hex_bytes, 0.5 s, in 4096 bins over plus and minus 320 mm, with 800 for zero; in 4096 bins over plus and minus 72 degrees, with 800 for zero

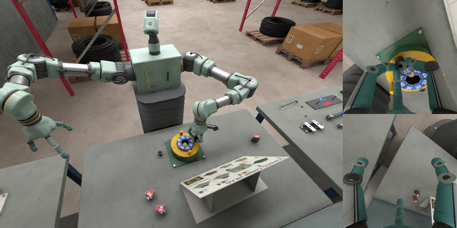R -480 548 348, 0 100 0, 95 0 30, 142, tips 0 -82 147, 71 41 147, -71 41 147. L 146 752 516, 0 100 1, 27 1 -96, 21, tips 0 20 146, 5 -16 144, -10 -15 144. Base. Camera 1702, 0 73 69, 100 0 0

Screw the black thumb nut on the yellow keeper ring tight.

8008008008008008000008008008008008008008008008007FC8017FE8037FE875F6D80080080080E7FC80B7FE80D7FF800800800
